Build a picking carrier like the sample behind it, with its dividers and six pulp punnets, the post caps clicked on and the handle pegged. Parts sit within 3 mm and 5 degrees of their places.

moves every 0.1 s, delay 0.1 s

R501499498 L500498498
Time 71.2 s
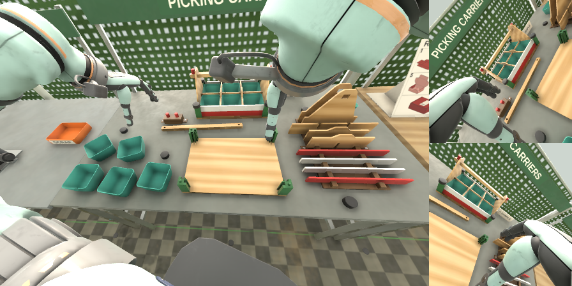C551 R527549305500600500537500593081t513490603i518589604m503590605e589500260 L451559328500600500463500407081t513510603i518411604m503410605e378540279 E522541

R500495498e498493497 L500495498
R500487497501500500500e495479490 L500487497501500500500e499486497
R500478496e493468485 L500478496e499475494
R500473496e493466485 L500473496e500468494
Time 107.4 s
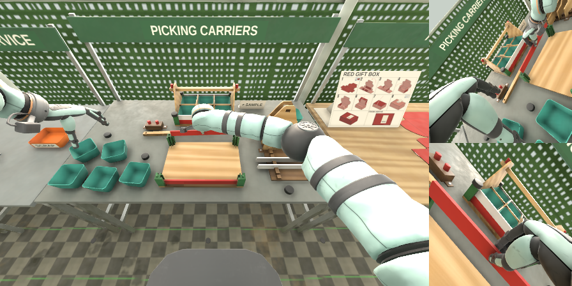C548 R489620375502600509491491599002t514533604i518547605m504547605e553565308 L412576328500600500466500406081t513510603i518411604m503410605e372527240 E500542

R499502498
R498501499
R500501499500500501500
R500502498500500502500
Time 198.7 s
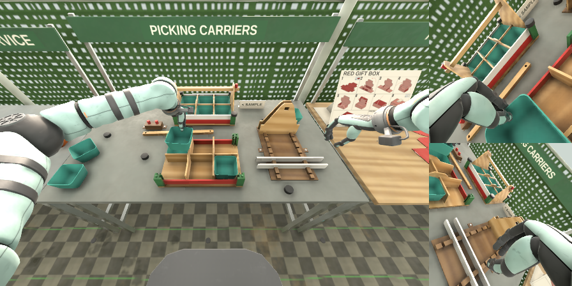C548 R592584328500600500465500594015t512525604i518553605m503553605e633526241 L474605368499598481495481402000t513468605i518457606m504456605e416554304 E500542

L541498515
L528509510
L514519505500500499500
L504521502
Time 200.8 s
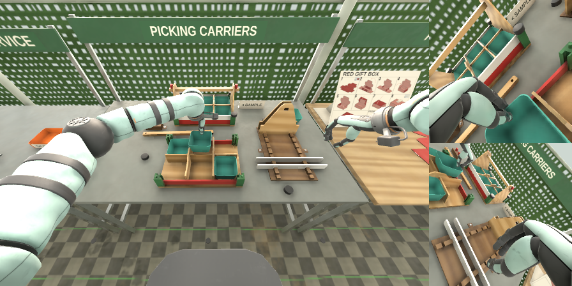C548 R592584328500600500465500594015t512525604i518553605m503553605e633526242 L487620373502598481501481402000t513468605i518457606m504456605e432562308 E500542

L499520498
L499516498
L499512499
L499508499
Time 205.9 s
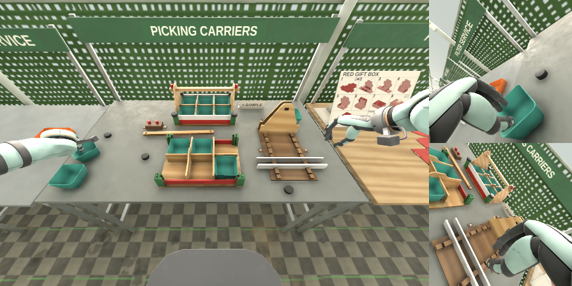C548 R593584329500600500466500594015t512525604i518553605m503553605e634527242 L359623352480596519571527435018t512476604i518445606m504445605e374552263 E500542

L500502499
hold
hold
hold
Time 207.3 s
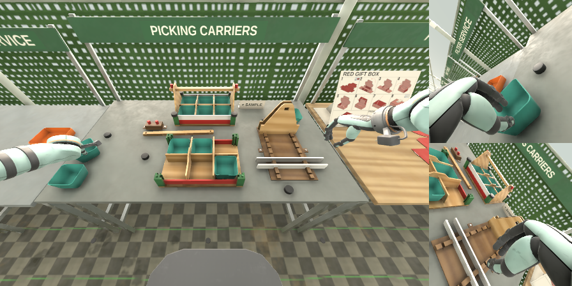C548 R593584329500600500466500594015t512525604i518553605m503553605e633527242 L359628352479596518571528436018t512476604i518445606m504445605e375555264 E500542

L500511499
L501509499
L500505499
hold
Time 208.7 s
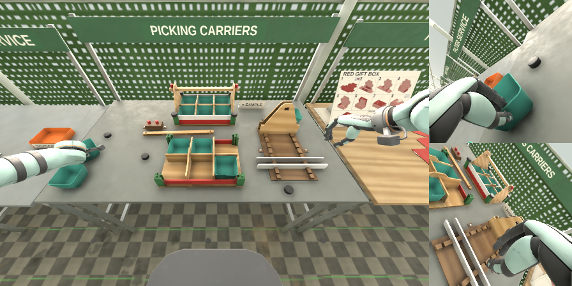C548 R593584329500600500466500594015t512525604i518553605m503553605e633526242 L359633352479596518571528436001t513469605i518455606m504455606e375558265 E500542

Lt501494497i499504498m500501498
Lt501493497m500500499
Li500501499m500501499
Lt501493498
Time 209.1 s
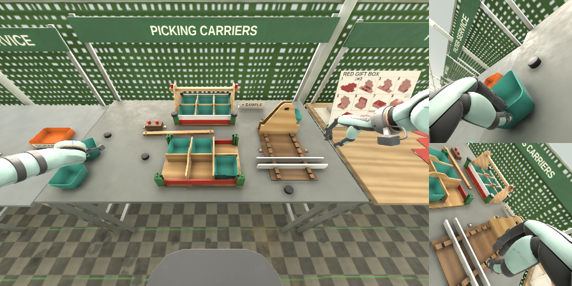C548 R593584329500600500466500594015t512525604i518553605m503553605e633527242 L359633352479596518571528436000t512469604i517459605m504455605e375558265 E500542

hold
hold
Lt502494499
hold
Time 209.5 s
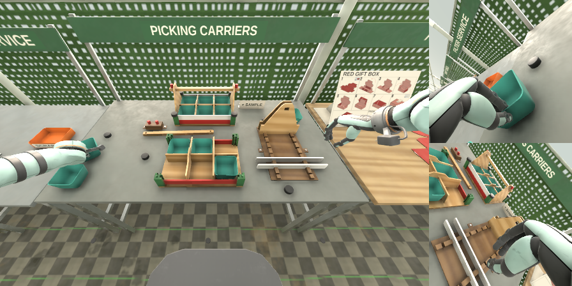C548 R593584329500600500466500594015t512525604i518553605m503553605e633526242 L359633352479596518571528436000t512469605i518459605m503455605e375558265 E500542

hold
hold
Lt502494498
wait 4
L501491499
L501482499
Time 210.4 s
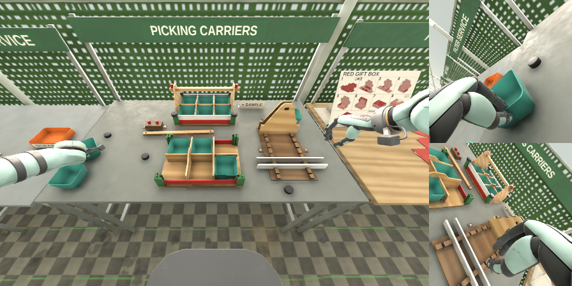C548 R593584329500600500466500594015t512525604i518553605m503553605e634526242 L359632352479596518571528436000t512470605i518459605m503455605e375558265 E500542

L500476499
L500471499
L502464498
L506462497500501500500
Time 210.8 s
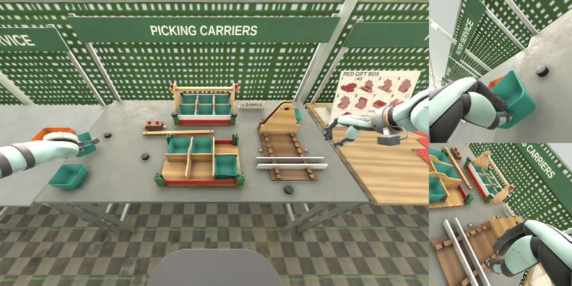C548 R593584329500600500466500594015t512525604i518553605m503553605e634526242 L359617351479596519571528436000t512470605i518459605m503455605e373551262 E500542

L519472495500504500500
L534485492500506500500e499488496
L544492490501507500500
L549495488501509501500
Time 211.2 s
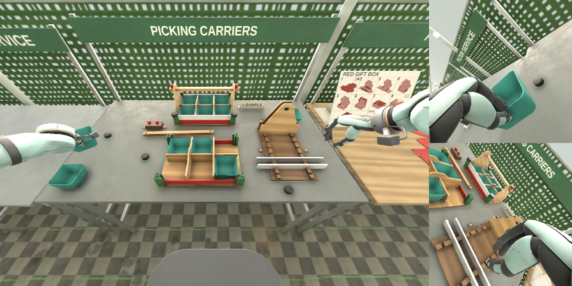C548 R593584329500600500466500594015t512525604i518553605m503553605e633527242 L373611349480596521566529430000t512470605i518459605m503455605e372545259 E500542

L552496487500509501500
L552496487500509500500
L552496488501510500500
L553497488501510500500
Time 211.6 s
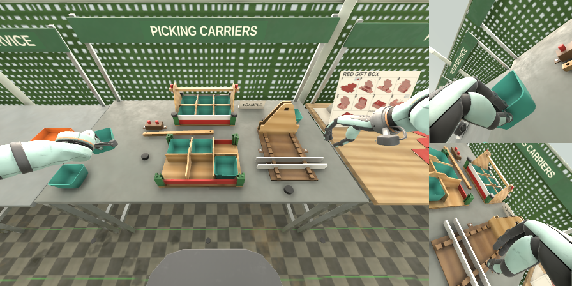C548 R593584329500600500466500594015t512525604i518553605m503553605e633527242 L396610344482595525554531422000t512469605i518459605m503455605e373547261 E500542

L552497488501509500500e505507514
L551496488501509500500
L552496488500509500500
L552496488500509500500
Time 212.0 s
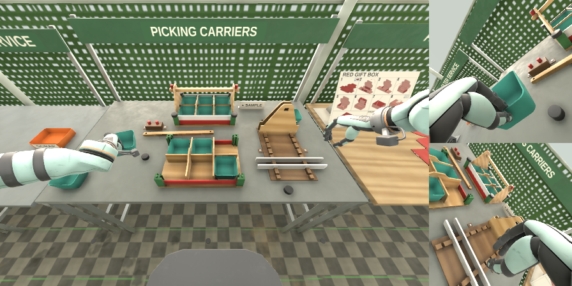C548 R593585329500600500466500594015t512525604i518553605m503553605e633527243 L419609339485595528543532415000t512469605i518458605m503455605e376552268 E500542

L551496488501509500500e513515524
L551496487501510500500e517515526
L551496487501510500500e521517527
L551496488501509500500e525519528
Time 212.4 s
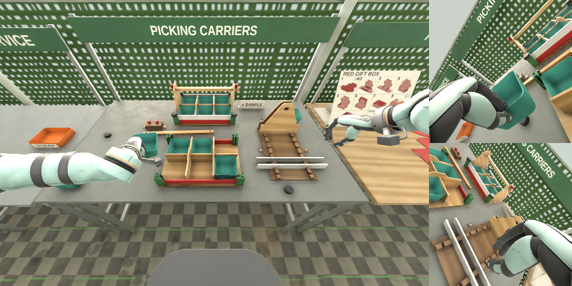C548 R593584329500600500466500594015t512525604i518553605m503553605e633527242 L442607334489594531530533411000t513469605i518458605m503455605e383558279 E500542

L551496488501509500500e530520529
L551496487501509500500e532519528
L551496487501509499500e535519526
L550495488501510499500e538517523
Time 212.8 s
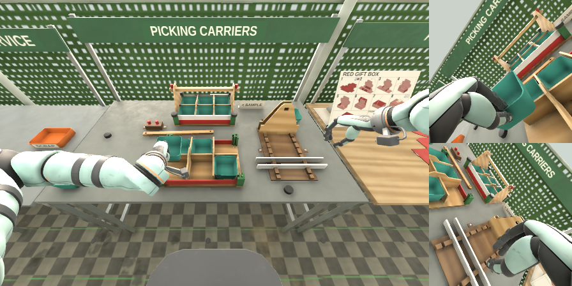C548 R593584329500600500466500594015t512525604i518553605m503553605e633527242 L466606329494594534517535408000t513469605i518458605m503455605e398567292 E500542

L549496488501509500500e539515522
L545498489501508500500
L533507491500507500500
L520517493500504499500
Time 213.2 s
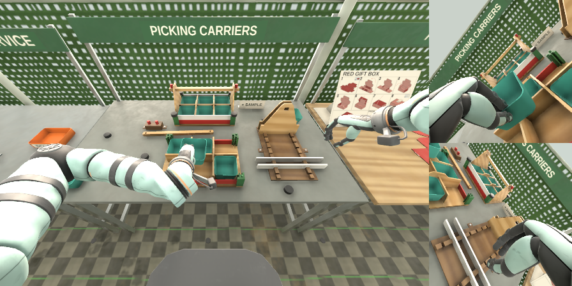C548 R592584329500600500466500594015t512525604i518553605m503553605e633526242 L486608325497594535505535407000t513469605i518458605m503455605e413574299 E500542

L508519496500502499500
L500516498
L499509499
Le501498501
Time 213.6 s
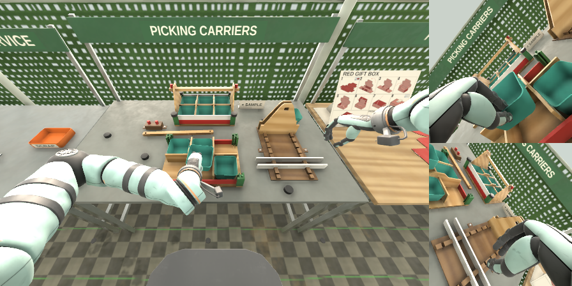C548 R592584329500600500466500594015t512525604i518553605m503553605e633527242 L488614324498594535504535407000t513469605i518458605m503455605e416578299 E500542

L499499499
hold
L499499499
L499504499500498500500
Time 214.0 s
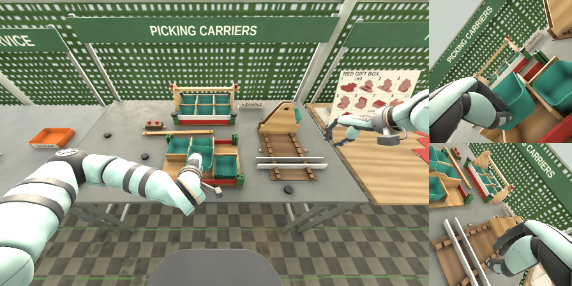C548 R592584329500600500466500594015t512525604i518553605m503553605e633527242 L488615324499594535504535406000t513469605i518458605m503455605e415577299 E500542

L499510500499495499500
L499515500498494499500
L498518500498494499500
L499519499499496499500e502519491
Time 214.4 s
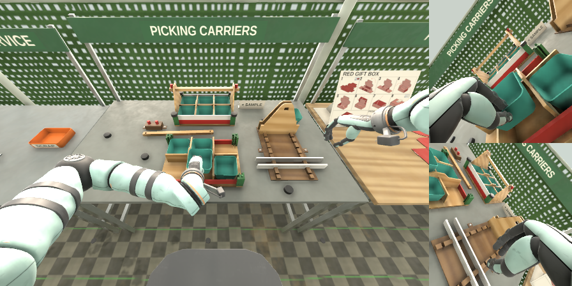C548 R592584329500600500466500594015t512525604i518553605m503553605e633527242 L487621325497595533512533406000t513469605i518458605m503455605e417583297 E500542

L499519499500498499500
L499516499
L499512499
L499508499
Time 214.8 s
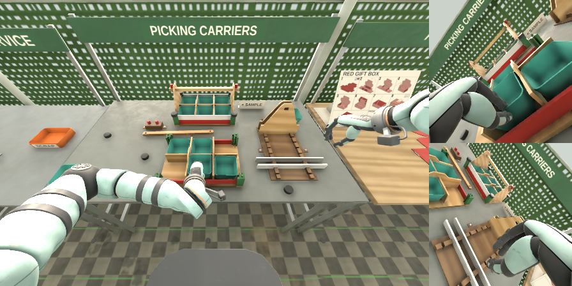C548 R592584329500600500466500594015t512525604i518553605m503553605e633526242 L487629325497595532514532406000t513469605i518458606m503455605e418588294 E500542

L499504499
L499501499
hold
hold
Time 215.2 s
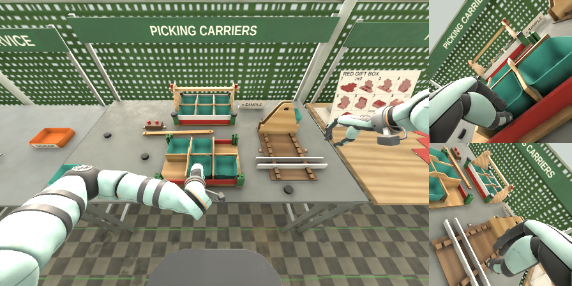C548 R592584329500600500466500594015t512525604i518553605m503553605e633527242 L487631325497595532514533406000t513469605i518458606m503455605e418588294 E500542

Lt501497499i500501500m500501500
Lt499500500i500499500m500501500
Lt500501500m500499500
Lt500502500i500499500m500498500
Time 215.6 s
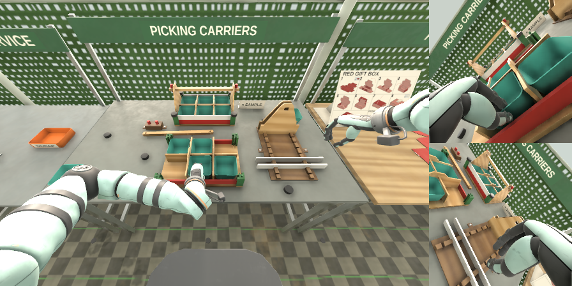C548 R592584329500600500466500594015t512525604i518553605m503553605e633527242 L487631325497595532514532406001t512470605i518457606m503455605e418588294 E500542

Lt500503500i500498501m500497500
L499499499t500503500i500497501m500497500
Lt500507500i500487501m500492500
Li500488500
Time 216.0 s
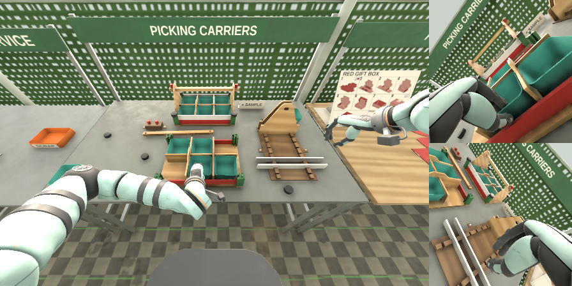C548 R592584329500600500466500594015t512525604i518553605m503553605e633527242 L487631325497595532514533406008t512472604i518452607m503451605e418588294 E500542

Lt500507500
Lt500507500i500498498
Lt500508501i500501499
hold
Lt500508501
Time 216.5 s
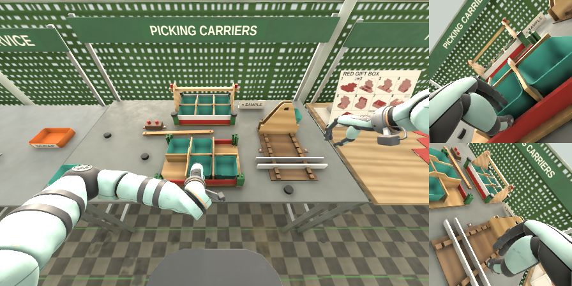C548 R592584329500600500466500594015t512525604i518553605m503553605e633526242 L487631325497595532514533407017t513475603i518445606m503445605e418588294 E500542

Lt500509502
hold
Lt500508502
Lt500508501
L499497499
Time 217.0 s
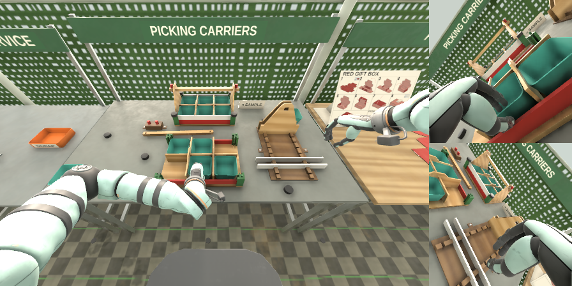C548 R592584329500600500466500594015t512525604i518553605m503553605e633527242 L487630325497595532514533407019t513477604i518445606m503445605e418588294 E500542

L499491499
L499481499t500504501e500495503
L499471499t500495500e499492504
L494468504499502500500t500493500
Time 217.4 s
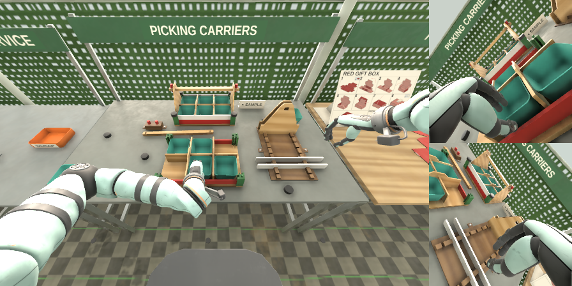C548 R592584329500600500466500594015t512525604i518553605m503553605e633526242 L487623325497595532514532406025t513483605i518445606m503445605e417586295 E500542

L484468511497504500500t500493499
L475470517495507500500
L468472521493509500500
L465473524493510500500
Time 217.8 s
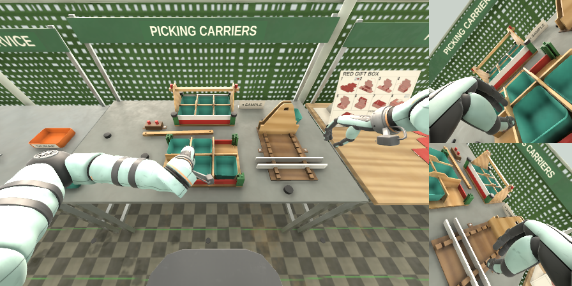C548 R592584329500600500466500594015t512525604i518553605m503553605e633527242 L477610332500597525504525403018t513476604i518445606m503445605e403570295 E500542

L465474524493510500500
L465474524493511501500
L466474524493511501500
L466474525493510501500
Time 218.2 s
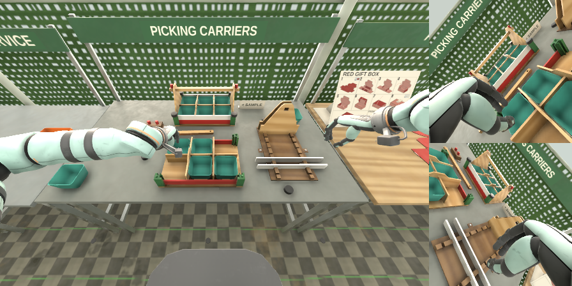C548 R593584329500600500466500594015t512525604i518553605m503553605e633527242 L462599343502599514488514402018t513476604i518445606m503445605e389554286 E500542

L466474525493510501500
L466474524493511501500
L468475523494511502500
L474480518495508502500
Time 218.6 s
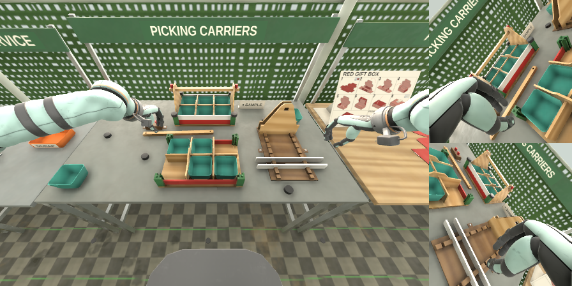C548 R593584329500600500466500594015t512525604i518553605m503553605e633527242 L447588354501600503472503404018t513476604i518445606m503445605e384545281 E500542

L482486512497506502500
L490492506498504501500
L496496502
hold
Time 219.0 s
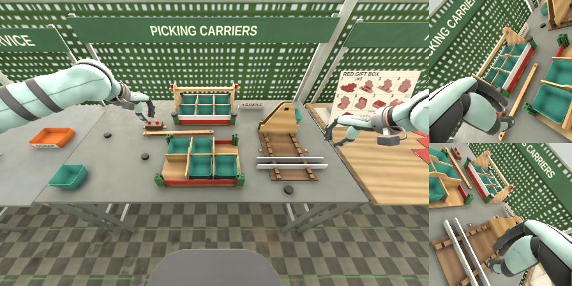C548 R593584329500600500466500594015t512525604i518553605m503553605e633527242 L442585357500600499467499406018t513476604i518445606m503445605e384544281 E500542

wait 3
L500499498
L499499498
hold
hold
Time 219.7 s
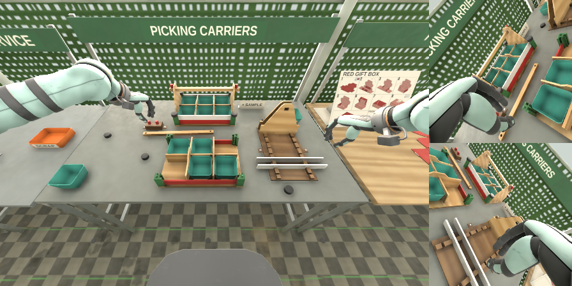C548 R593584329500600500466500594015t512525604i518553605m503553605e633527242 L442585357500600499467499406018t513476604i518445606m503445605e384544281 E500542

L500499499
hold
B501498503
B504492514
B508484528
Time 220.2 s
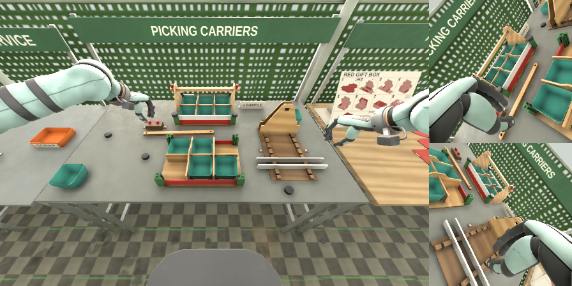C548 R593584329500600500466500594015t512525604i518553605m503553605e634527243 L442585358500600500467500406018t513476604i518445606m503445605e385544281 E500542

L502499500500500501500 B513476541
L504499501 B517470553
B520465562
B522462567
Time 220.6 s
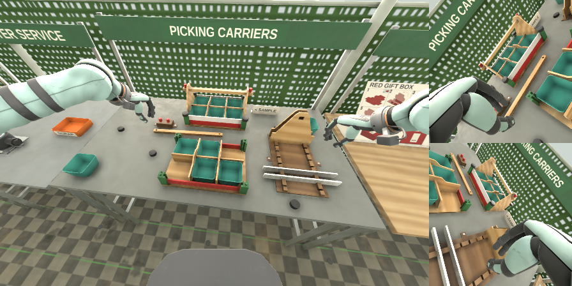C548 R593584329500600500466500594015t512525604i518553605m503553605e633527243 L442585358500600499467499406018t513476604i518445606m503445605e385544282 E500542

B523461570
B522462570
B521464566
B519467559
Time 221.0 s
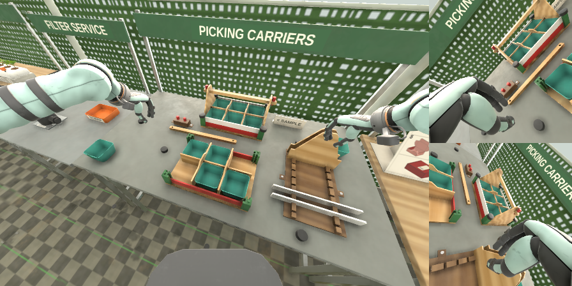C548 R592584329500600500466500594015t512525604i518553605m503553605e633527242 L442585357499600499467499406018t513476604i518445606m503445605e384544281 E500542

B516472549
B512479537
B507486523
B502494509
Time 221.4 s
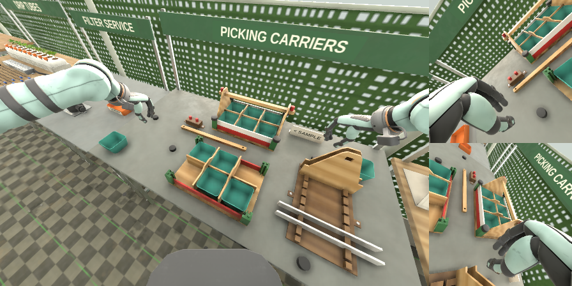C549 R592585328500600500466500594015t512525604i518553605m503553605e632526241 L441585357499600499467499406018t513476604i518445606m503445605e383544279 E500542

hold
hold
hold
hold
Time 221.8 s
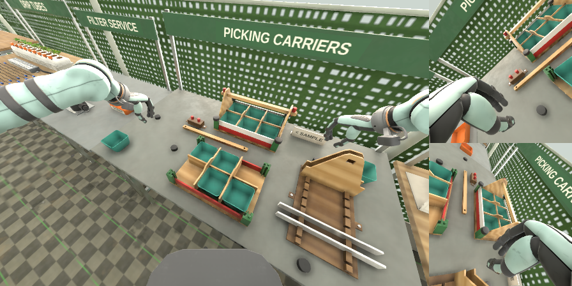C548 R593584329500600500466500594015t512525604i518553605m503553605e634527242 L442585357500600500467500406018t513476604i518445606m503445605e385544281 E500542

hold
hold
hold
hold
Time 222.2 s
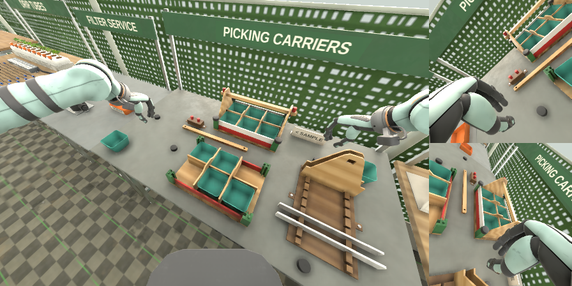C548 R592584328500600500466500594015t512525604i518553605m503553605e633526242 L442585357499600499467499406018t513476604i518445606m503445605e384544280 E500542

hold
R507497501500503500500
R517496504499507500500
R530495506498511499500
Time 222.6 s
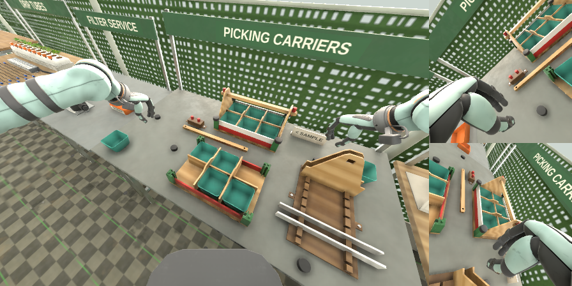C548 R596584330500600499470501596015t512525604i518553605m503553605e633526241 L442585357500600499467499406018t513476604i518445606m503445605e384544281 E500542

R540495508498515499500
R545498509498517499500
R547503509497518499500
R547509510497519500500
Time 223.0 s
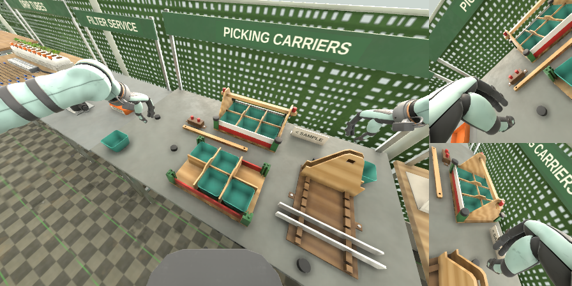C548 R616584334500600495495505600015t512525604i518553605m503553605e633527242 L442585357500600499467499406018t513476604i518445606m503445605e384544281 E500542

R546514510498518499500
R544521509498517499500
R542526509498517500500
R540531508498516500500
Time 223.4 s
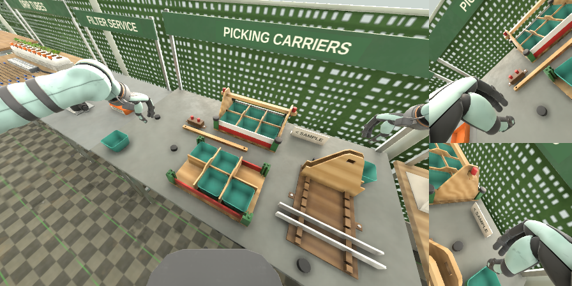C548 R635593339497600491522509597015t512525604i518553605m503553605e634531247 L442585357500600499467499406018t513476604i518445606m503445605e384544281 E500542

R537535507498514499500
R533538507499513499500
R531540506499512500500
R529540506499511500500e495523525
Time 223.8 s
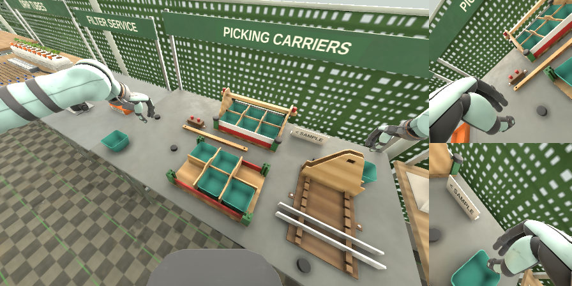C548 R651610342494599489541513590015t512525604i518553605m503553605e633539256 L442585357499600499467499406018t513476604i518445606m503445605e384544281 E500542

R527538506499511499500e493522526
R520528504499508499500e494521522
R512517502500505499500
R506507500
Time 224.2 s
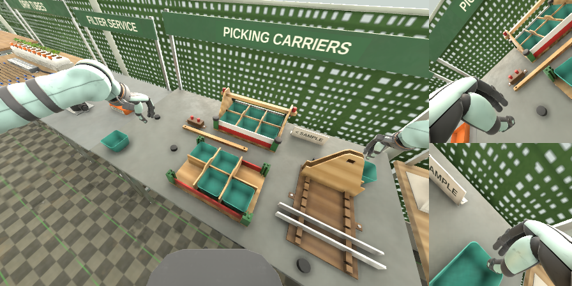C548 R660623344493599488551514585015t512525604i518553605m503553605e631547264 L442585357499600499467499406018t513476604i518445606m503445605e384544280 E500542

hold
R499498499500500500500
hold
hold
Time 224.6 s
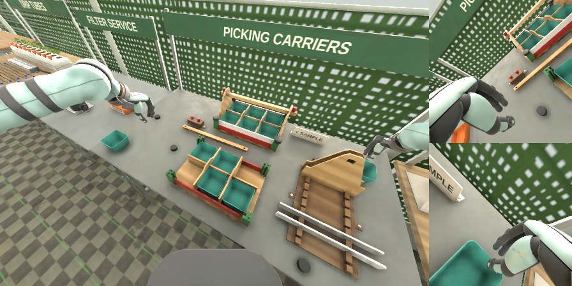C548 R661624344493599488552514584015t512525604i518553605m503553605e631548265 L442585357499600499467499406018t513476604i518445606m503445605e384544280 E500542

hold
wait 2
R498497499
hold
R499498499
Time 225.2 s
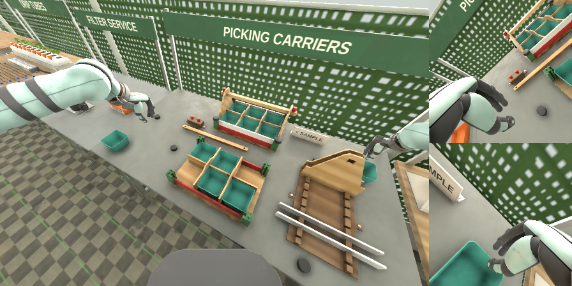C548 R660624344493599488552514584015t512525604i518553605m503553605e631548265 L442585357499600499467499406018t513476604i518445606m503445605e384544280 E500542

hold
hold
R500504499500501500500
R501510499
R501512500500501500500
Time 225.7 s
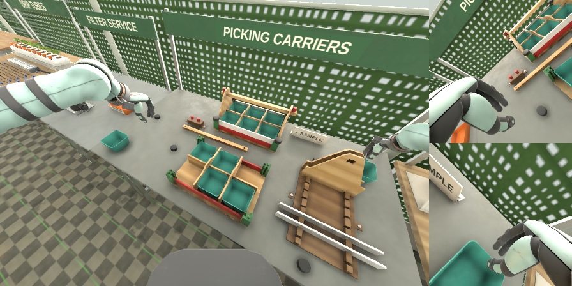C548 R661627345492599488553514584015t512525604i518553605m503553605e630549266 L442585357499600499467499406018t513476604i518445606m503445605e384544280 E500542

R500512500
R499511499
R500509498
hold
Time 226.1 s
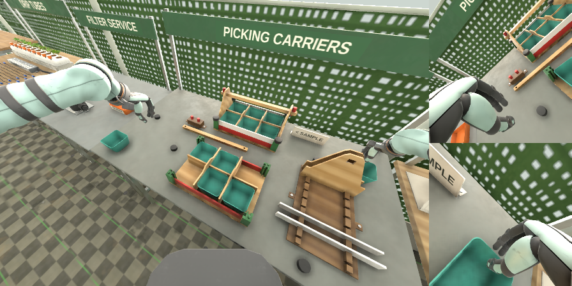C548 R661632344492599488553514583015t512525604i518553605m503553605e630553267 L442585357499600499467499406018t513476604i518445606m503445605e384544280 E500542

hold
hold
Rt500504500i500496500m501495500
hold
Rt500504500i500495500m500495500
